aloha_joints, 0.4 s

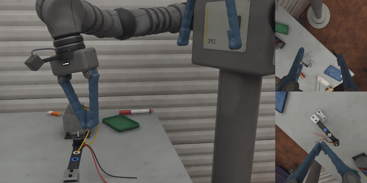R joints 83 -7 -72 39 -137 119 -25, 621 80 969, -15 15 -98, 49 -85 -21, 0. L joints 112 49 -82 124 -109 126 -137, 373 183 1144, 0 0 -100, -15 99 0, 124. Camera 829 619 1184, -51 -82 -24, -85 53 0
[1.948, 0.852, -1.440, 2.173, -1.898, 2.197, -2.385, 1.00, 1.457, -0.120, -1.257, 0.686, -2.383, 2.074, -0.435, 0.00]

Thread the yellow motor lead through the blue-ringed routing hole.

[1.948, 0.852, -1.440, 2.173, -1.898, 2.197, -2.385, 1.00, 1.457, -0.143, -1.257, 0.651, -2.383, 2.062, -0.442, 0.00]
